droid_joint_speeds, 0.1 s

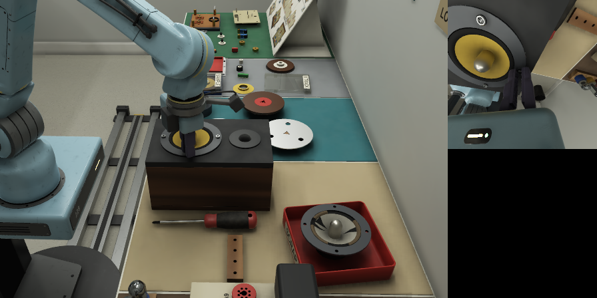R joints 22 15 4 107 -20 68 114, 477 -139 143, 0 -1 -100, 51 -86 0, 8. Torso joints 382. Base. Camera 570 -805 641, -3 80 -60, 100 4 -1

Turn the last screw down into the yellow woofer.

[-0.30, -0.02, -0.37, 0.03, 0.13, -0.05, 1.83, 0.93, 0.000, 0.000, 0.000, 0.00]
